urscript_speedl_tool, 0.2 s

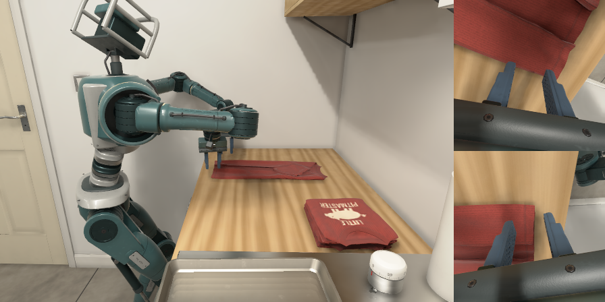R -64 436 1118, -2 99 14, -99 0 -15, 38. L -8 432 1291, 1 100 -5, -99 0 -11, 37. Base. Camera 1329, 0 32 95, 100 1 0

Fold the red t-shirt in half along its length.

speedl(in_tool([-0.013, -0.027, 0.032, 0.03, -0.06, 0.34]), a=5) # right
rq_move(177) # right
speedl(in_tool([-0.021, 0.048, 0.038, -0.02, -0.06, 0.25]), a=5) # left
rq_move(179) # left
set_base([0.000, 0.000, 0.00])
